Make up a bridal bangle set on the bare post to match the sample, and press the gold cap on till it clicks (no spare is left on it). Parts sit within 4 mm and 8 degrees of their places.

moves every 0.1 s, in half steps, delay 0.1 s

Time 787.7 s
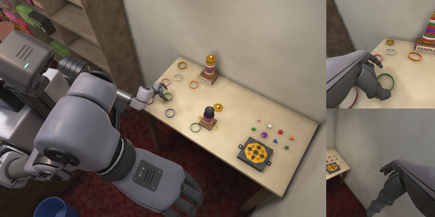C558 R489615278500600500594500465096t515488623i526605624m505606625r484606622l460602603e423632300 L477795457550587501509496401044t515494625i524414626m505457574r489460566l473462560e378752456

L502514501
L502528501
L502532501
L500526500
L500518500
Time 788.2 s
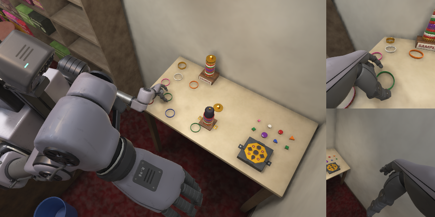C558 R489615278500600500594500465096t515488623i526605624m505606625r484606622l460602603e423632300 L477800457550587501510496401044t515494625i524414626m505457574r489460566l473462560e378753454

L500510500
L500504500
Lt500499500
L500502500
hold
Lt500500499i500502500
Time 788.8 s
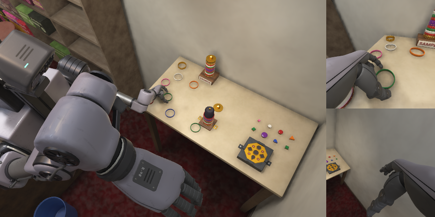C558 R489615278500600500594500465096t515488623i526605624m505606625r484606622l460602603e423632300 L477802457550587501509496401044t515494625i524414626m505457574r489460566l473462560e377754453

Lt500497500i500506500
Lt500493500i499509500
Lt500489500i500505500
Lt500489500i500505500
Lt500499500
Lt499497500i499509499m500500498r500500498l500500498
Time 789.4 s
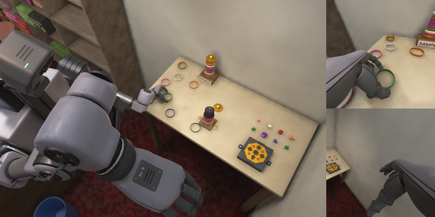C558 R489615278500600500594500465096t515488623i526605624m505606625r484606622l460602603e423632300 L477802457550587501509495401037t516490624i523420626m505457574r489460566l473462560e377754453

Lt500492500i499513498m500500497r500500497
L500500500m500500497l500500497
L501490498t500488499i499512498m500500497r500500497
L504474495t500487499m500500497r500500497l500500498
L516454487m500500497l500500498
L528440477m500500497r500500497l500500498
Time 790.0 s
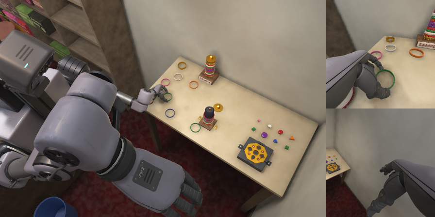C558 R489615278500600500594500465096t515488623i526605624m505606625r484606622l460602603e423632300 L477800457550587501510496401036t514491624i523423625m505457570r489460562l473462556e378753454

L543432466
L552434458t502488499m500500497r500499497l500499498
L556438453
L560442449t503488499m500500497r500499498l500499498
L564446447
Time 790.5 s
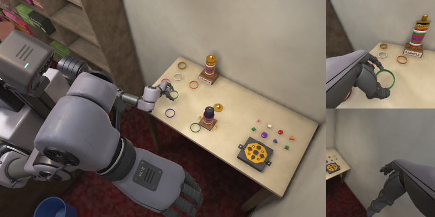C558 R489615278500600500594500465096t515488623i526605624m505606625r484606622l460602603e423632300 L488783448550587501509496401036t514491624i523423625m505456565r488459558l473462553e391758445

L565448445
L567452444m500499499r500499499l500499499
L567456444
L568458445
L570460444
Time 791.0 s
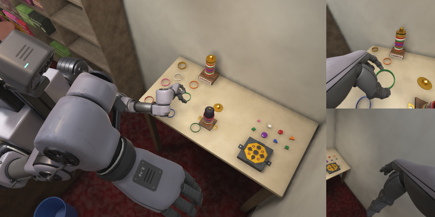C558 R489615278500600500594500465096t515488623i526605624m505606625r484606622l460602603e423632300 L506770433549587501510496401037t515491624i523423625m505456563r488458556l472460552e412761422

L570464444
L569468441
L571474439
L571480439
L555492455
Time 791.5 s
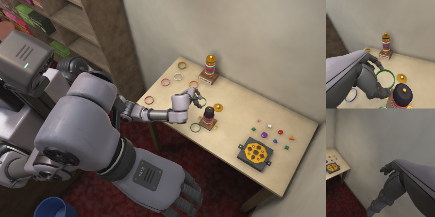C558 R489615278500600500594500465096t515488623i526605624m505606625r484606622l460602603e423632300 L525760417549587501510496401037t515491624i523423625m505456563r488458556l472460552e432753403

L537502469
L517512486
L508514494
hold
hold
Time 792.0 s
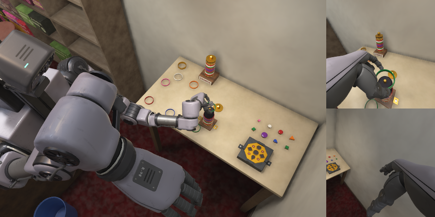C558 R489615278500600500594500465096t515488623i526605624m505606625r484606622l460602603e423632300 L534761409549587501510496401037t515491624i523423625m505456563r488458556l472460552e438748396

hold
L499508502
L499516502
L499526502
L500532500
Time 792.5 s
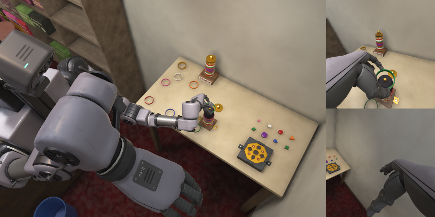C558 R489615278500600500594500465096t515488623i526605624m505606625r484606622l460602603e423632300 L534763409550587501510496401037t515491624i523423625m505456563r488458556l472460552e437748397

L500540500
L500546500
L499546502
L500540500
L500530500
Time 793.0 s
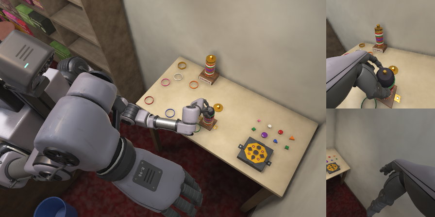C558 R489615278500600500594500465096t515488623i526605624m505606625r484606622l460602603e423632300 L534775410550587501510496401037t515491624i523423625m505456563r488458556l472460552e435750398

L500516500
L500508500
hold
hold
hold
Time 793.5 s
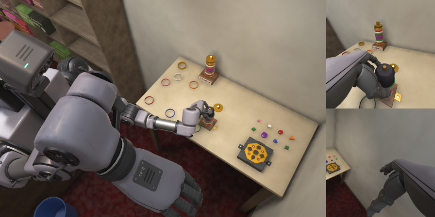C558 R489615278500600500594500465096t515488623i526605624m505606625r484606622l460602603e423632300 L534778409550587501510496401037t515491624i523423625m505456563r488458556l472460552e434751398

Lt501494500i500506499
Lt501500500i500501500
Lt500501500i500499500
hold
Lt500501500i500499500
Lt500501500i500499500
Lt500505500i501495500m500500501
Lt500503500i501493500m500501505r500502505l500501504
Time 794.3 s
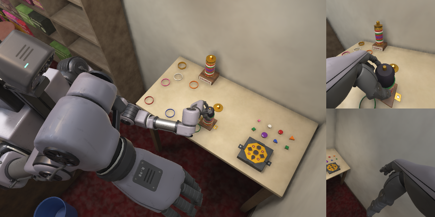C558 R489615278500600500594500465096t515488623i526605624m505606625r484606622l460602603e423632300 L534778409550587501510496401041t515494624i523420625m505456563r488458556l472460552e434751398

Lt500502500m500502507r500503506
Lt499498500m500501507r500502508l500501505
L490496502t500497500m500500506l500501504
L473492503m500499504r500500504l500501504
L454490513m500499503
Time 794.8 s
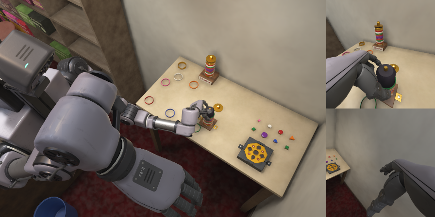C558 R489615278500600500594500465096t515488623i526605624m505606625r484606622l460602603e423632300 L533777410550587501510496401044t515494624i524414625m505457572r489460564l473462558e433751398

L440488527
L433492548m500500501
L431498568
L437504583
L445508592
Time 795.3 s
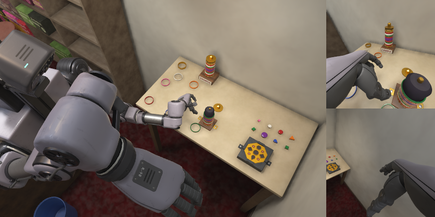C558 R489615278500600500594500465096t515488623i526605624m505606625r484606622l460602603e423632300 L516775422550587501509496401044t515494624i524414625m505456574r489460566l473462559e420759407

L453512594
L460516595
L465518596
L469520597
L473522598
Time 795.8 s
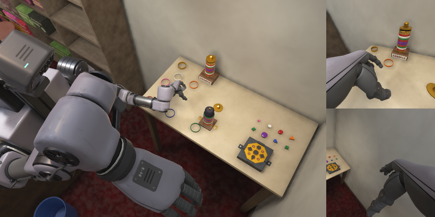C558 R489615278500600500594500465096t515488623i526605624m505606625r484606622l460602603e423632300 L504780448550587501509496401043t515494624i524414625m505456574r489460566l473462559e407759437

L475524600
L475526603
L476528601
L481530599
L482530598
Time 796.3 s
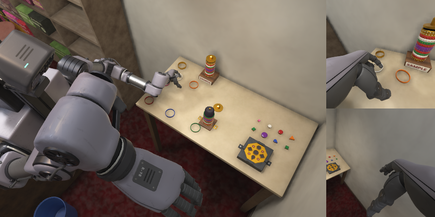C558 R489615278500600500594500465096t515488623i526605624m505606625r484606622l460602603e423632300 L498787475550587501509496401043t515494624i524414625m505456574r489460566l473462559e399742470

L484530592
L486530580
L491526556
L495518530
L499510510
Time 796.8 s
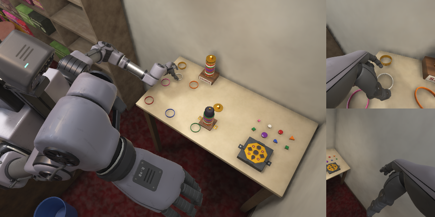C558 R489615278500600500594500465096t515488623i526605624m505606625r484606622l460602603e423632300 L495794495550587501509496401043t515493624i524414625m505456574r489460566l473462559e397726484

hold
L500502500
hold
hold
L500514500
L502528501
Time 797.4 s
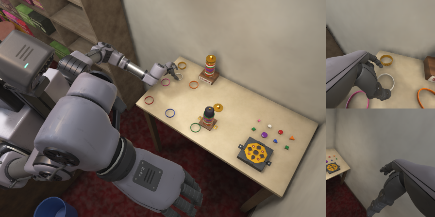C558 R489615278500600500594500465096t515488623i526605624m505606625r484606622l460602603e423632300 L495795496550587501510496401043t515493624i524414625m505456574r489460566l473462559e397726484

L500532500
L500526500
L500518500
L498512499
hold
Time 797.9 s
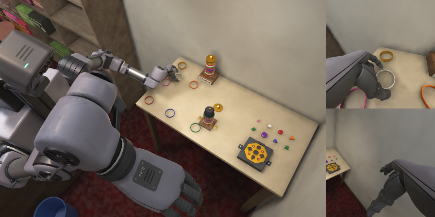C558 R489615278500600500594500465096t515488623i526605624m505606625r484606622l460602603e423632300 L495802496550587501510496401043t515493624i524414625m505456574r489460566l473462559e396734478

L500502500
Lt499500500
hold
Lt499499500i500502500
Lt499496500i499506500
Lt499492500i499509500
Lt500489500i500506500
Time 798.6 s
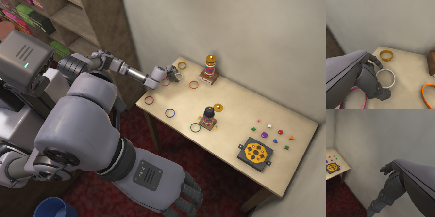C558 R489615278500600500594500465096t515488623i526605624m505606625r484606622l460602603e423632300 L495803496550587501509495401041t515493624i524417625m505456574r489460566l473462559e396734478

Li500505500
Lt500499500i500503500
Lt499496500i499508499m500500498r500499499l500500498
Lt500491500i499512499m500500497r500500497
L500500500t499489500m500500497l500500497
L500492497t500487499i499511498m500500497r500500497
L502482491t500487499i499511498m500500497r500500497l500500498
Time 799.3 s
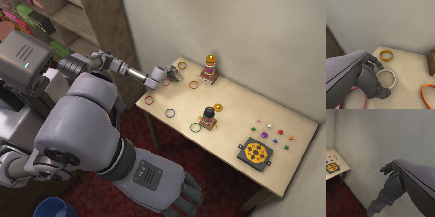C558 R489615278500600500594500465096t515488623i526605624m505606625r484606622l460602603e423632300 L495802496550587501509495401037t515491625i523423626m505456572r489460563l473462557e396734478

L512466476m500500497l500500498
L521452457t502488499m500500497r500500497l500500498
L529446438
L535444425m500500497r500499497l500499498
L539446418
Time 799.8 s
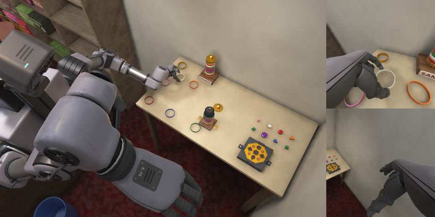C558 R489615278500600500594500465096t515488623i526605624m505606625r484606622l460602603e423632300 L499793487550587501510496401036t514490624i523422625m505456567r489460559l473462554e399734478

L538450416m500500497r500499498l500499498
L538452416
L539454415
L542456415t503488499m500499499r500499499l500499499
L542458415
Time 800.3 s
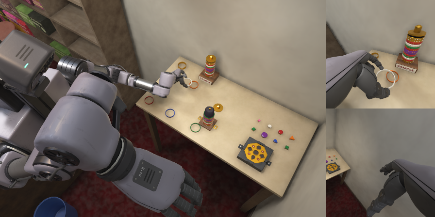C558 R489615278500600500594500465096t515488623i526605624m505606625r484606622l460602603e423632300 L509779465549587501510496401036t514490624i523422625m505456564r488459557l473461552e409749459

L540458413
L540462413
L540462410
L542464412
L542466412
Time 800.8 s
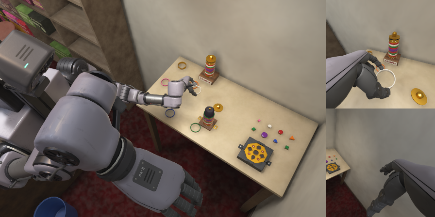C558 R489615278500600500594500465096t515488623i526605624m505606625r484606622l460602603e423632300 L520768441549587501510496401037t515490624i523422625m505455563r488458556l472460551e424756429

L542468412
L541472409
L540478410
L533488428
L524500447
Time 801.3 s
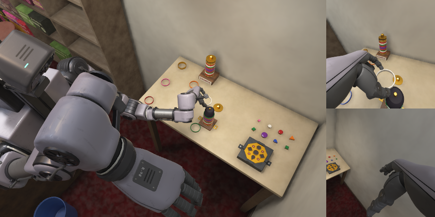C558 R489615278500600500594500465096t515488623i526605624m505606625r484606622l460602603e423632300 L531760417549587501510496401037t515490624i523422625m505455563r488458556l472460551e436750403

L513508469
L506510487
L501508498
hold
hold
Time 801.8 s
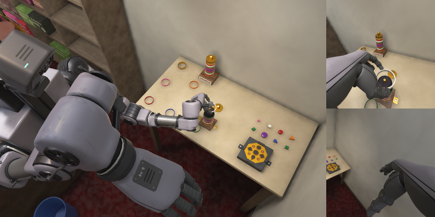C558 R489615278500600500594500465096t515488623i526605624m505606625r484606622l460602603e423632300 L534761409550587501510496401037t515490624i523422625m505455563r488458556l472460551e438748396

L500502500
hold
L497508500
L496518502
L497528500
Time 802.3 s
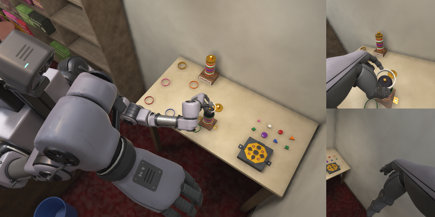C558 R489615278500600500594500465096t515488623i526605624m505606625r484606622l460602603e423632300 L534762409550587501510496401037t515490624i523422625m505455563r488458556l472460551e438748396

L500532500
L500534500
L500536500
L499536502
L500534500
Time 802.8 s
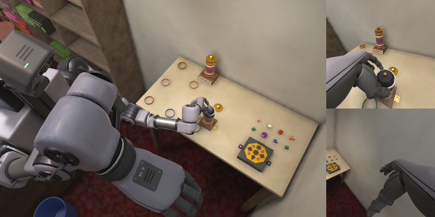C558 R489615278500600500594500465096t515488623i526605624m505606625r484606622l460602603e423632300 L534771409550587501510496401037t515490624i523422625m505455563r488458556l472460551e435750397

L500524500
L500514500
hold
L500502500
hold
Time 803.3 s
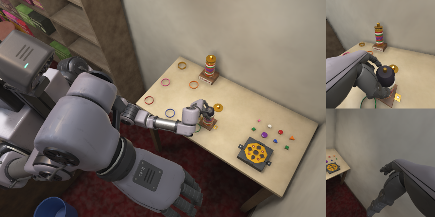C558 R489615278500600500594500465096t515488623i526605624m505606625r484606622l460602603e423632300 L534776409550587501510496401037t515490624i523422625m505455563r488458556l472460551e434751398

hold
Lt500491500i499509499r500499500
Lt500497500i500503500r500499500
Lt500501500i500499500r500501500
Lr500501500
Lt500501500i500499500
Lt500501500
Lt500503500i500497500
Lt500504500i501494500m500501503r500501503l500501502
Lt500503500m500501507r500501505l500501504
Lt500501500m500502507r500501507l501502505
L497500500t500498500m500500506r500501506l500501505
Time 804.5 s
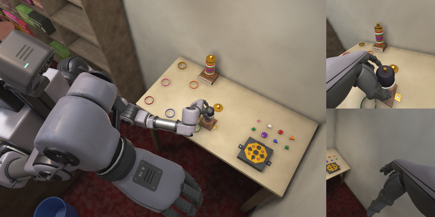C558 R489615278500600500594500465096t515488623i526605624m505606625r484606622l460602603e423632300 L534776409550587501510496401045t515496624i524415626m505457568r488459559l473461554e434751398

L489498504m500500505r500501505l500501504
L474500509
L452504519
L433508529l500500501
L419512539
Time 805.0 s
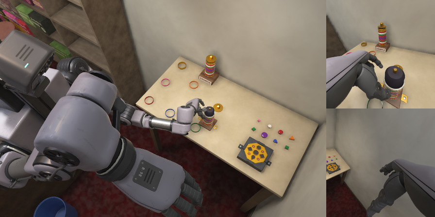C558 R489615278500600500594500465096t515488623i526605624m505606625r484606622l460602603e423632300 L526776412550587501509496401043t515494624i524414626m505457574r489460565l473462559e429754400

L413514543
L410516544
L410516544
L410518547
L409520548
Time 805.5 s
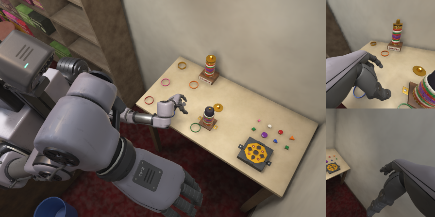C558 R489615278500600500594500465096t515488623i526605624m505606625r484606622l460602603e423632300 L502780424550587501509496401043t515494624i524414626m505457574r489460565l473462560e407763411

L410520547
L411520545
L413520546
L413520546
L411522548
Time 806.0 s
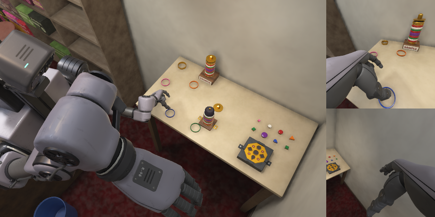C558 R489615278500600500594500465096t515488623i526605624m505606625r484606622l460602603e423632300 L478785436550587501509496401043t515494624i524414626m505457574r489460566l473462560e382763427

L411524548
L411524548
L413526546
L422526541
L439524532
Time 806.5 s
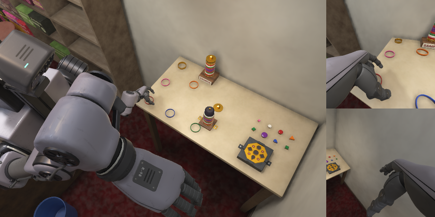C558 R489615278500600500594500465096t515488623i526605624m505606625r484606622l460602603e423632300 L455792449550587501509496401043t515494624i524414626m505457574r489460566l473462560e358751446

L462518520
L484512510
L495506503
L500502500
hold
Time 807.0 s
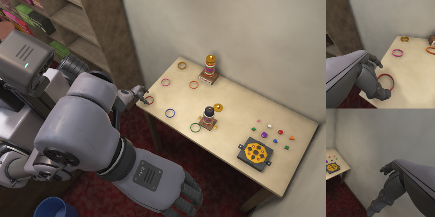C558 R489615278500600500594500465096t515488623i526605624m505606625r484606622l460602603e423632300 L447795453550587501510496401043t515494624i524414626m505457574r489460566l473462560e350743453

hold
L502516501
L502530501
L500532500
L500526500
L500520500
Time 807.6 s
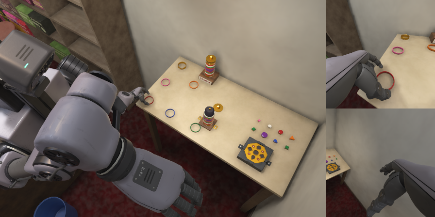C558 R489615278500600500594500465096t515488623i526605624m505606625r484606622l460602603e423632300 L448800453550587501509496401043t515494624i524414626m505457574r489460566l473462560e350745451

L500512500
hold
hold
hold
Lt499497500i500504500
Lt499494500i499507500
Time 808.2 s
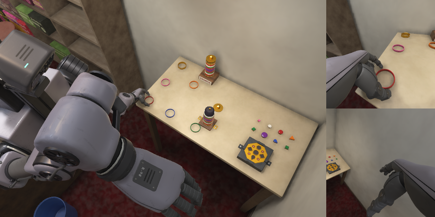C558 R489615278500600500594500465096t515488623i526605624m505606625r484606622l460602603e423632300 L448803453550587501509495401043t516494624i524414626m505457574r489460566l473462560e350745450

Lt499490500i499505500
L500502500t499489500i499505500
Lt499500500i500501500
Lt499498500i499506499l500500499
Lt500493500i499510499m500500497r500499498l500500497
Lt500490500i499512499r500500497
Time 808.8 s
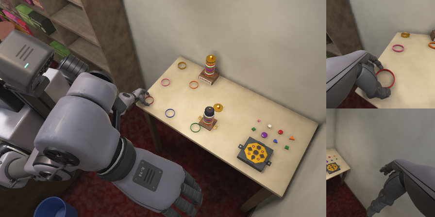C558 R489615278500600500594500465096t515488623i526605624m505606625r484606622l460602603e423632300 L448803453550587501509495401038t516491624i523420626m505457574r489460566l473462559e350745450

L500498500t500489500i499510499m500500497
L501488498t500487499i499511498m500500497r500500497l500500498
L510472495m500500497r500500497l500500498
L523454488m500500497l500500498
L541442480m500500497r500500497l500500498
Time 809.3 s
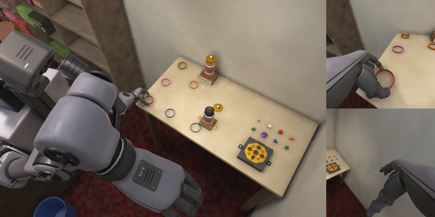C558 R489615278500600500594500465096t515488623i526605624m505606625r484606622l460602603e423632300 L448800453550587501510496401036t514490624i523422625m505457569r489460561l473462555e350745450

L556440472
L568442466t502488499m500500497r500499497l500499498
L574446463
L575450462
L575454462m500499498r500499499l500499499
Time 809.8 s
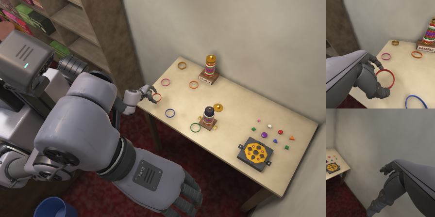C558 R489615278500600500594500465096t515488623i526605624m505606625r484606622l460602603e423632300 L464784445550587501510496401036t514490624i523422625m505457565r488459557l473462553e366755443

L578456462
L578460462
L579462460t503488499m500499499r500499499l500499499
L579464460
L581466458
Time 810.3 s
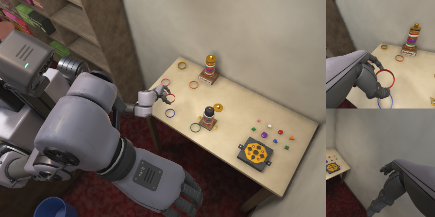C558 R489615278500600500594500465096t515488623i526605624m505606625r484606622l460602603e423632300 L485773434549587501510496401036t515490624i523422625m505455563r488458556l472461552e391763426

L581466458
L583468458
L583470458
L583474458
L583476458
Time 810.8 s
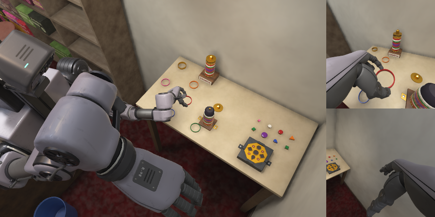C558 R489615278500600500594500465096t515488623i526605624m505606625r484606622l460602603e423632300 L507764423549587501510496401037t516490624i523422625m505455562r488457556l472460551e415761410

L583480458
L585484457
L575490462
L557500470
L534510482
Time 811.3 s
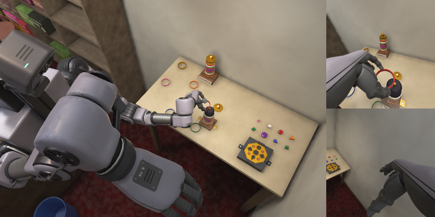C558 R489614278500600500594500465096t515488623i526605624m505606625r484606622l460602603e423632300 L529759412549587502510496401037t516490624i523422625m505455562r488457556l472460551e435750398

L516514493
L505510497
L500504500
hold
hold
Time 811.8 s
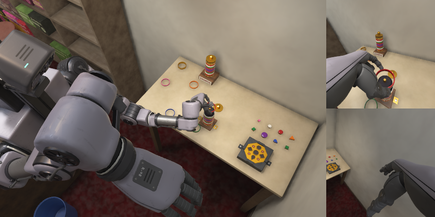C558 R489615278500600500594500465096t515488623i526605624m505606625r484606622l460602603e423632300 L534761409550587501510496401037t516490624i523422625m505455562r488457556l472460551e438748396

L500508500t500488499
L500516500
L500526500
L500532500
L499538502
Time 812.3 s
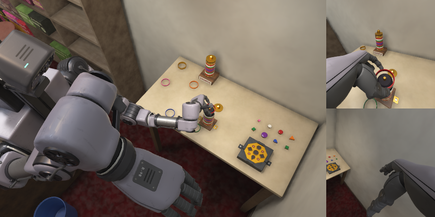C558 R489615278500600500594500465096t515488623i526605624m505606625r484606622l460602603e423632300 L534765409550587501510496401037t514490624i523422625m505455562r488457556l472460551e437749397

L500538500
L500532500
L500518500t503488500i499512499
hold
L500502500
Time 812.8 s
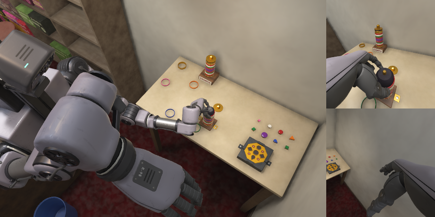C558 R489615278500600500594500465096t515488623i526605624m505606625r484606622l460602603e423632300 L534773409550587501510496401037t515490624i523422626m505455562r488457556l472460551e435750397

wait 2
Lt501491500i499509499
Lt500497500i500503500
Lt500501500i500499500
hold
Lt500501500i500499500
Lt500501500
Lt500503500i500497500
Lt500504500i501494500m500501503r500501503l500501502
Lm500502507r500502506l501502505
